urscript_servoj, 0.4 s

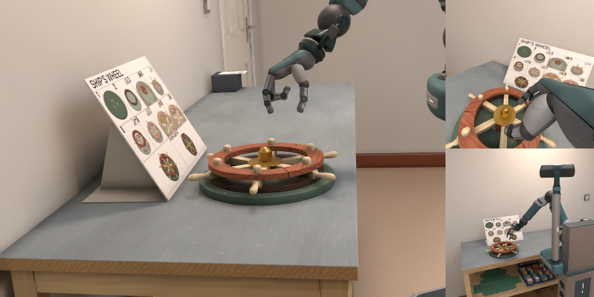R joints -36 18 120 -4 41, 494 359 159, -2 48 -88, 100 8 1, 32, tips 15 14 124, 15 79 125, 7 43 74. Torso joints 597. Base. Camera 341 1669 417, 22 -94 -25, -98 -21 -7
servoj([-0.6312, 0.3114, 2.0971, -0.0708, 0.7215])
rq_move(169)
set_thumb([0.015, 0.014, 0.124])
set_index([0.015, 0.079, 0.125])
set_middle([0.007, 0.043, 0.074])
set_torso([0.597])
set_base([0.000, 0.000, 0.0000])

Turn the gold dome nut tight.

servoj([-0.6236, 0.0519, 2.2881, 0.0104, 0.7211])
set_index([0.015, 0.080, 0.125])
set_middle([0.007, 0.043, 0.073])
